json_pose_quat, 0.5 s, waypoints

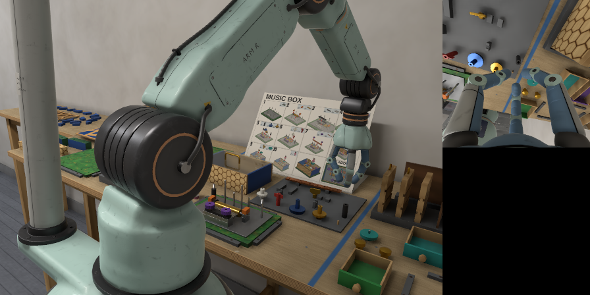R 573 -81 118, 0 0 -100, -15 -99 0, 22, tips 0 -19 147, 17 9 147, -17 9 147. Base. Camera -289 -337 466, 75 59 -30, 62 -78 1
{"arm": {"position": [0.573, -0.081, 0.118], "rotation": [0.000, -0.997, 0.074, 0.002], "gripper": 0.022, "thumb": [0.000, -0.019, 0.147], "index": [0.017, 0.009, 0.147], "middle": [-0.017, 0.009, 0.147]}, "base": [0.000, 0.000, 0.000]}

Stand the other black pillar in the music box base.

{"arm": {"position": [0.576, -0.084, 0.098], "rotation": [-0.001, -0.997, 0.073, 0.000], "gripper": 0.023, "middle": [-0.017, 0.010, 0.147]}}
